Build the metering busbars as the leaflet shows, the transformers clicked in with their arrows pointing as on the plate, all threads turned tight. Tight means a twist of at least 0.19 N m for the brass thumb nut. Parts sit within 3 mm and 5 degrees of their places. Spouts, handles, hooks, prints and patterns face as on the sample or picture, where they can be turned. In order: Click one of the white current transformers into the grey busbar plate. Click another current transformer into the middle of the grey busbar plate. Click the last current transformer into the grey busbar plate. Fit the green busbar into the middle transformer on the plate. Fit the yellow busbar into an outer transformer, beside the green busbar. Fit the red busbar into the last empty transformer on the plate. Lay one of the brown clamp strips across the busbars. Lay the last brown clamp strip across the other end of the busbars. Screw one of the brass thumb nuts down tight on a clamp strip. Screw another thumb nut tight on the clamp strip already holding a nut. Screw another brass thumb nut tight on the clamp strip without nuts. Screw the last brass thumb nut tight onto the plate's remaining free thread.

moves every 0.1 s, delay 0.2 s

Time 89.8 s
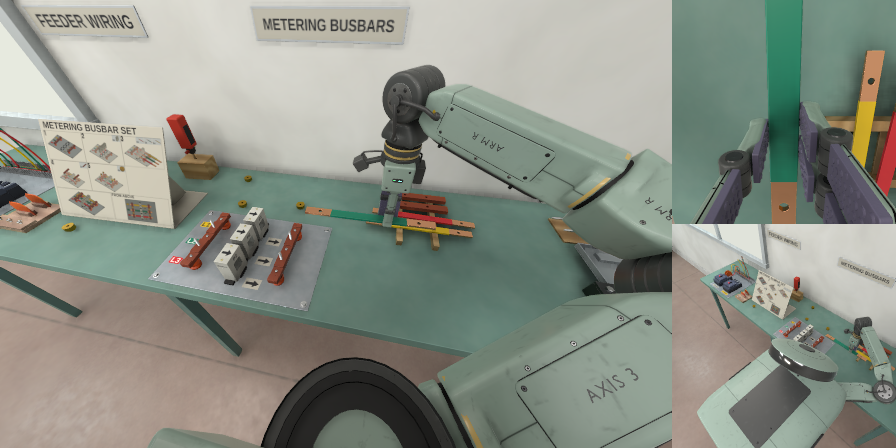C545 R524583344501600500520500598021e581538278 E512545

R449520489e490514535
R462531492
R478538495
R491539498
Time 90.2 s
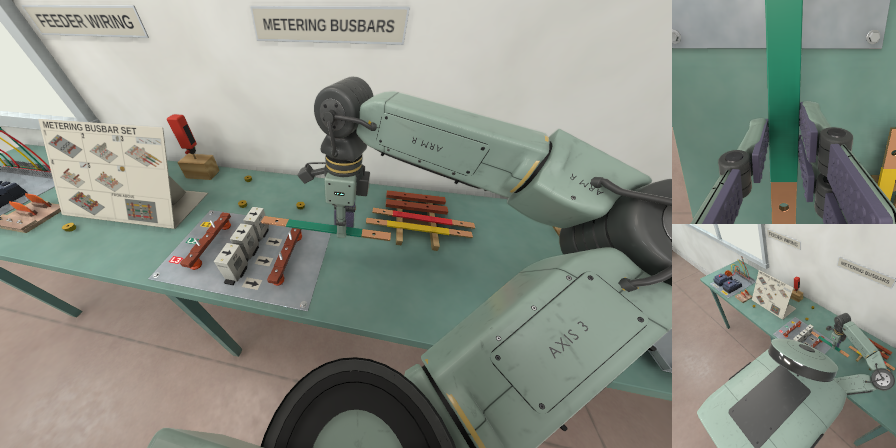C545 R501589339501600500520500598021e575539292 E512545

R498530500
R500518500
R500507500
R500503500
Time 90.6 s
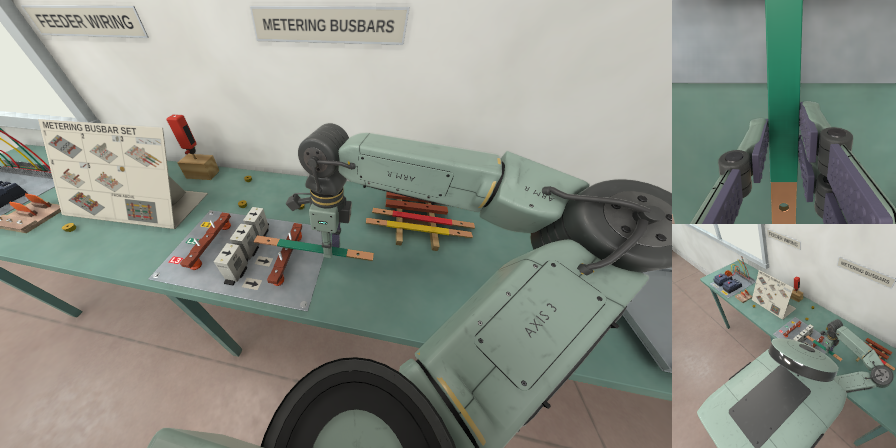C545 R497603338500600500521500598021e575544295 E512545

hold
hold
hold
R495499501500500501500
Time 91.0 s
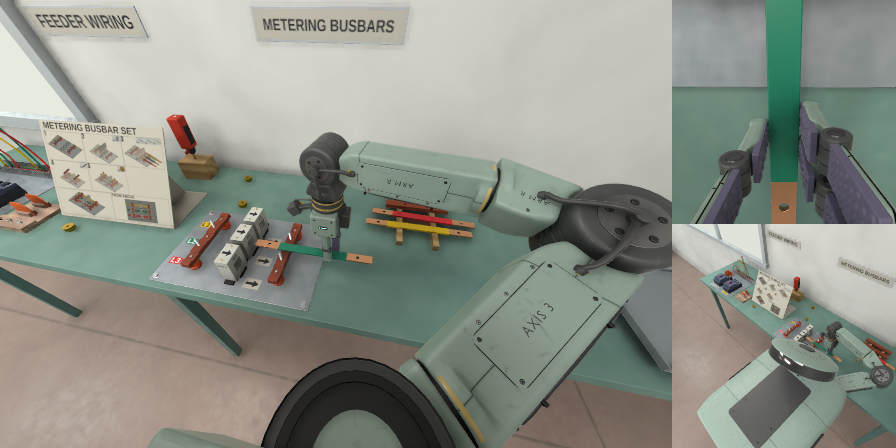C545 R497605338500600500520500598021e576545295 E512545

R490499502
R487499503
R485499503
R481499504
R477499505
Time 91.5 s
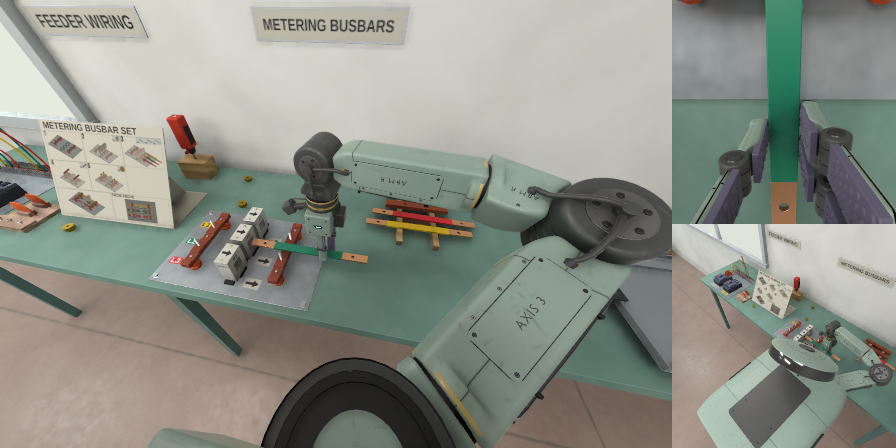C545 R492605339500600500520500598021e572544299 E512545

R470499506501499501500e481510527
R465499507e477514531
R462500507500500501500e470508531
R461499508
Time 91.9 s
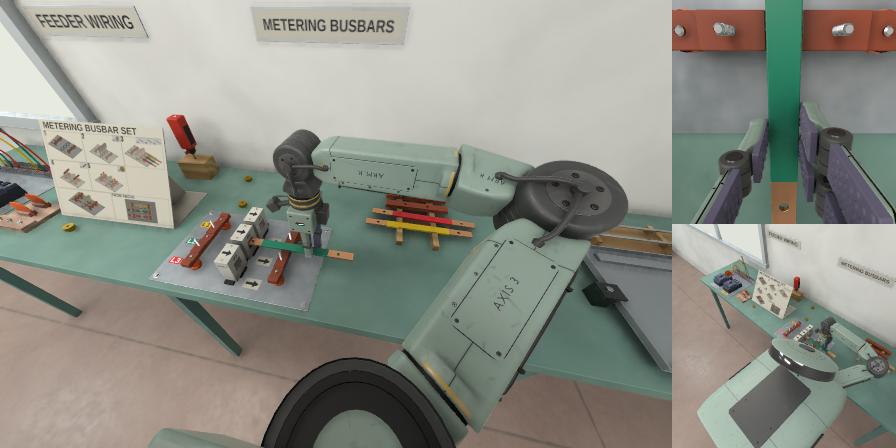C545 R483605341500600500520500598021e567545307 E512545

R461499508
R462499508
R465499507
R467499506
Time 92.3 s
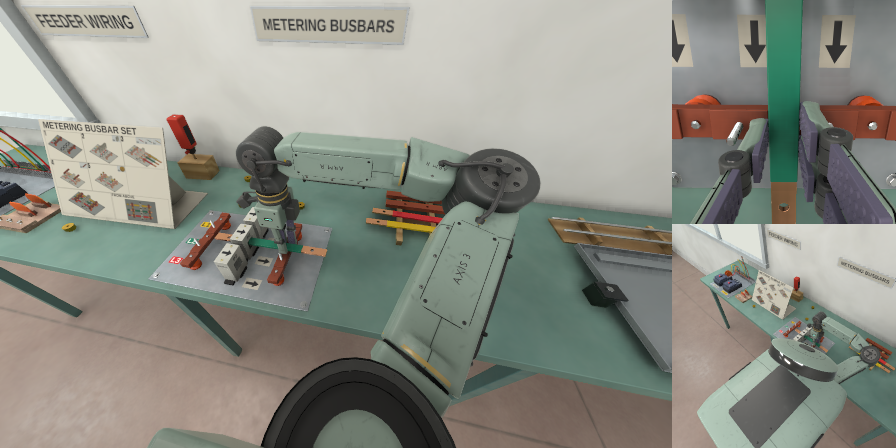C545 R464605345500600500520500598021e550546321 E512545

R476499504
R487500502
R495499501
R497499501
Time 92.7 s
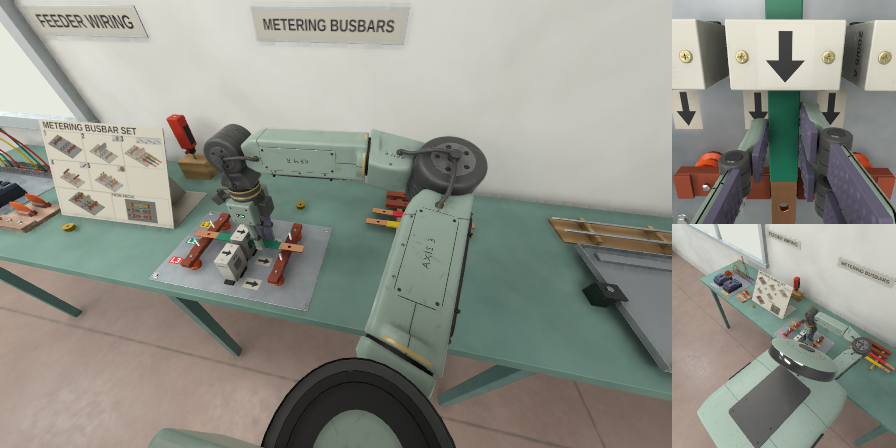C545 R452605348500600500520500598021e540545326 E512545

hold
hold
hold
hold
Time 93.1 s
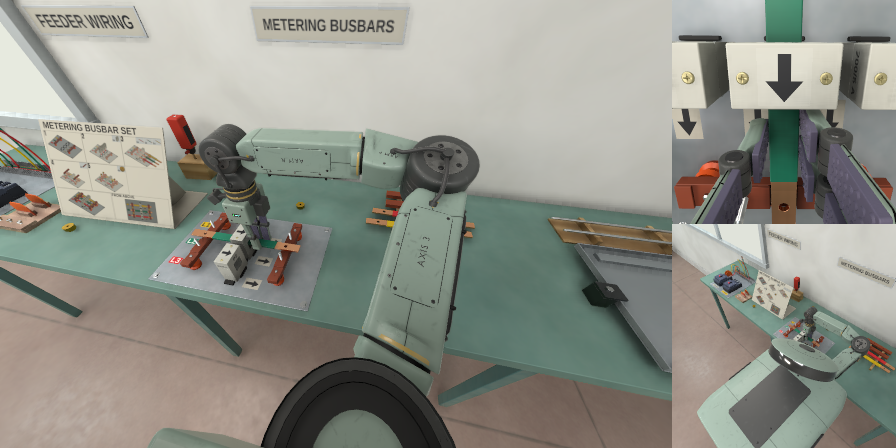C545 R451605348499600500520500598021e539545326 E512545

R500501500
R500503500
R500504500
R500504500
R500504500
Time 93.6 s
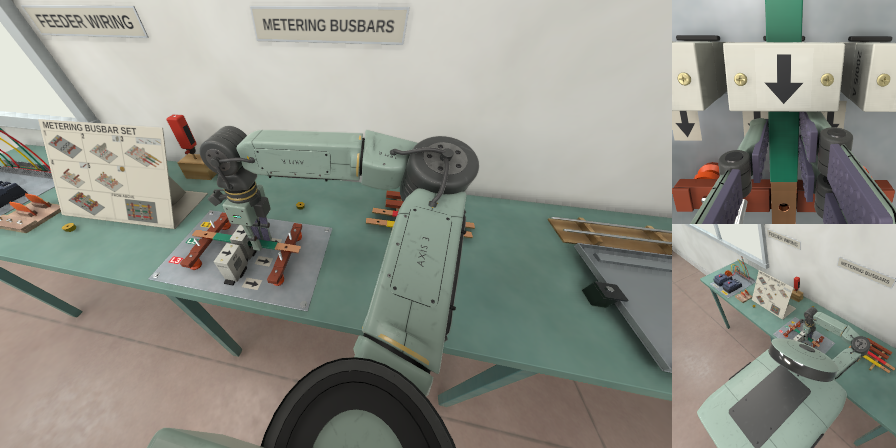C545 R451607348499600500520500598021e540546327 E512545

hold
R500499500
hold
hold
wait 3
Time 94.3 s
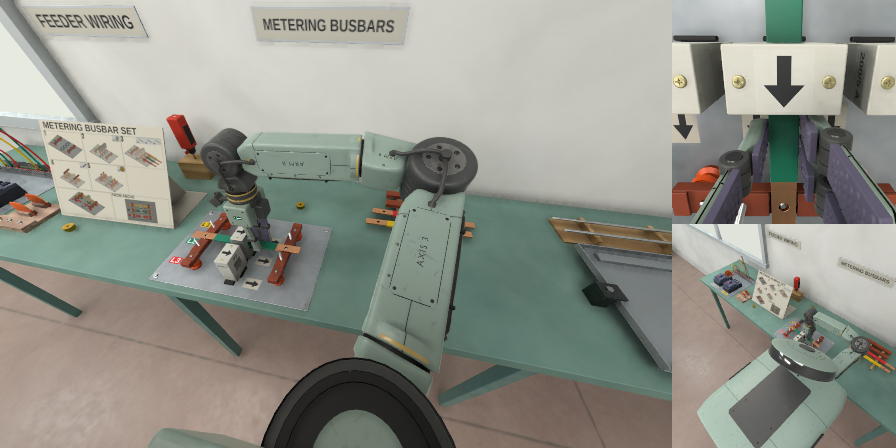C545 R451607348499600500520500598021e539546327 E512545

R500500500500500500510
hold
hold
hold
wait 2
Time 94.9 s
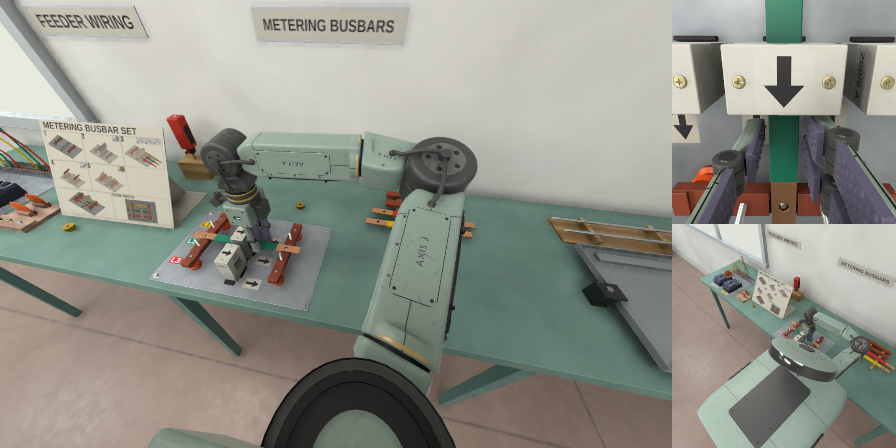C545 R451607348500600500520500598032e539546327 E512545

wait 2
R501493500
R503485500
R513474502
R525469504
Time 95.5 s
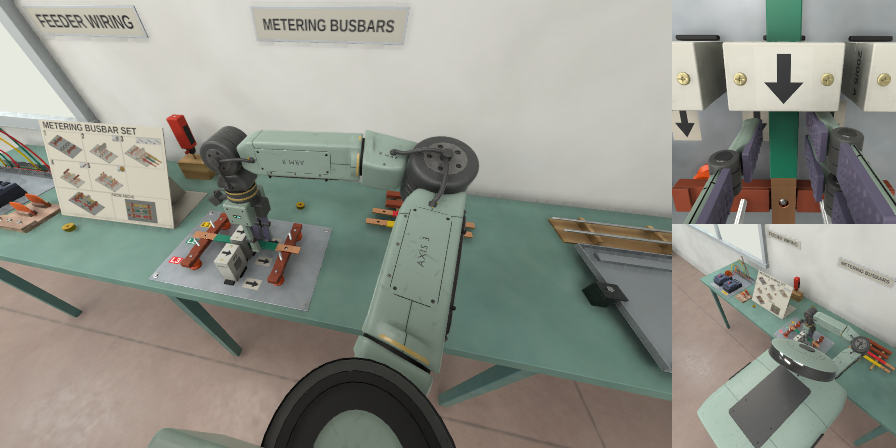C545 R452604348499600500520500598032e540545326 E512545

R541476506
R555485508
R563493509
R564498509
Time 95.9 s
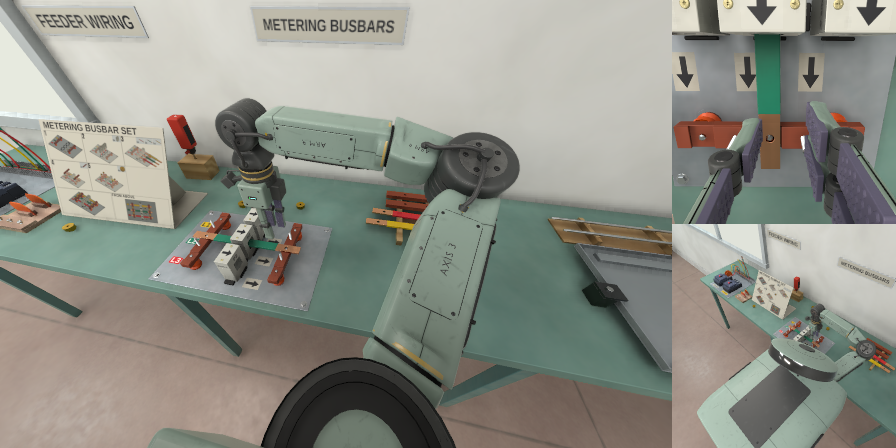C545 R465595350499600500520500598032e548542321 E512545

R562501509
R562501509
R564500510
R564500510
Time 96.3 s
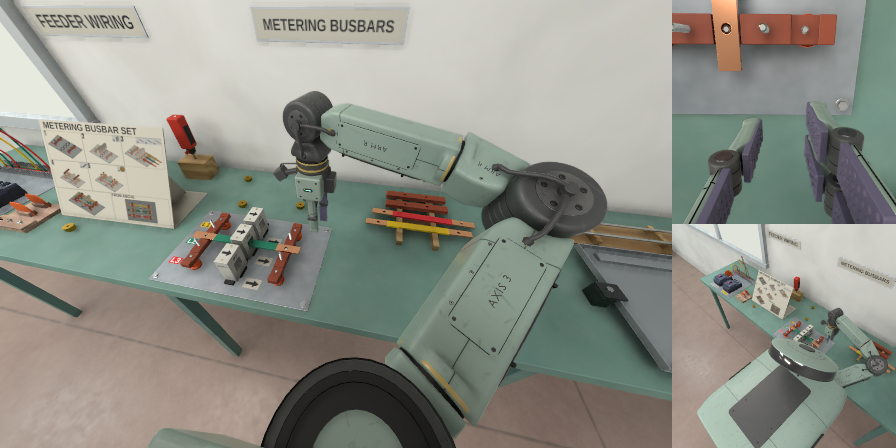C545 R492594354499600500520500598032e566545307 E512545

R562501509
R563501509
R562500509e515501473
R564500510e511492472
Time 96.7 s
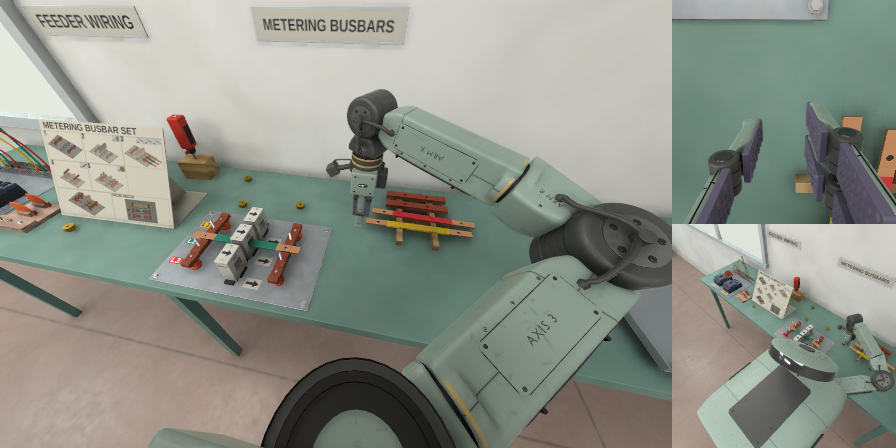C545 R523594358499600500520500598032e581551290 E512545

R564500510e509495477
R563500510
R562504509
R559509509
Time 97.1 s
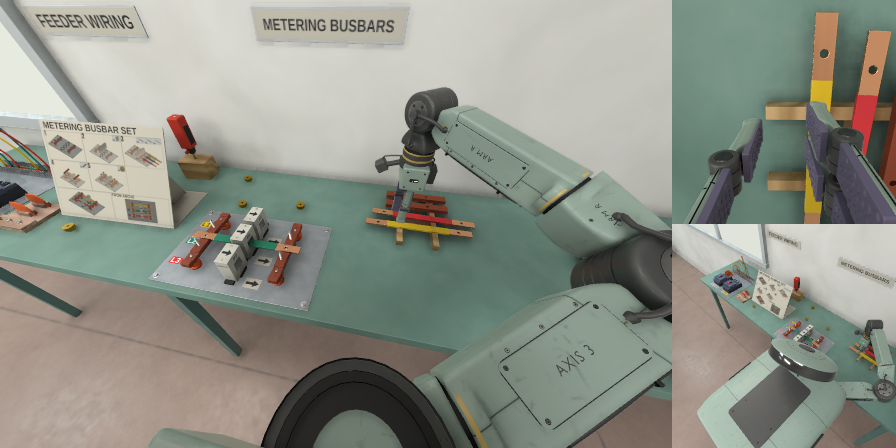C545 R547594362499600500520500598032e584550282 E512545

R546519507
R531527505
R515525503
R505517502
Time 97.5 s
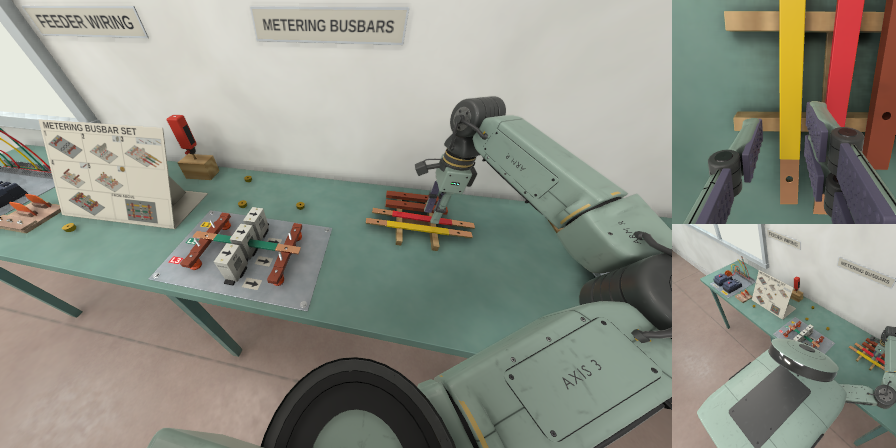C545 R571601365499600500520501598032e588556278 E512545

R500509500
hold
hold
hold
